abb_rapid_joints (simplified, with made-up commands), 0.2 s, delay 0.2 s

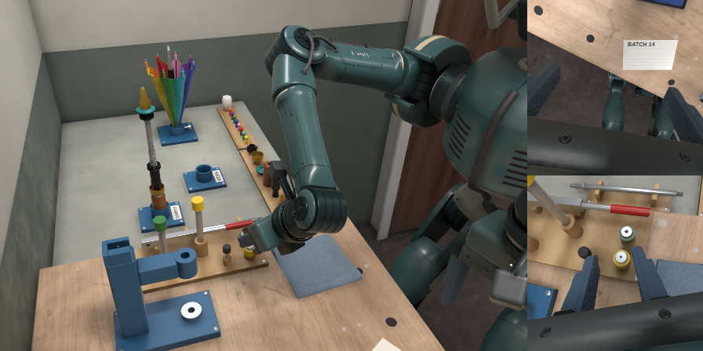R joints 109 12 -121 88 -90 104 -28, 488 -180 880, 8 -70 -71, -99 -11 0, 36. L joints 126 46 -107 98 -64 97 -130, 443 224 1030, 0 0 -100, 0 -100 0, 110. Torso joints 287. Base. Camera 824 343 1440, -46 -68 -57, -83 55 1
T_ROB_R: MoveAbsJ [108.6,12.4,-121.4,88.4,-90.4,104.1,-27.9], v10, fine, tool0;
T_ROB_R: g_MoveTo 35.9;
T_ROB_L: MoveAbsJ [126.4,46.1,-106.6,98.0,-64.2,96.9,-130.2], v10, fine, tool0;
T_ROB_L: g_MoveTo 110.0;
Set_torso [286.9];
Set_base [0.0,0.0,0.0];

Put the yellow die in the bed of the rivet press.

T_ROB_R: MoveAbsJ [105.0,14.2,-124.0,89.4,-93.6,100.8,-26.1], v150, fine, tool0;
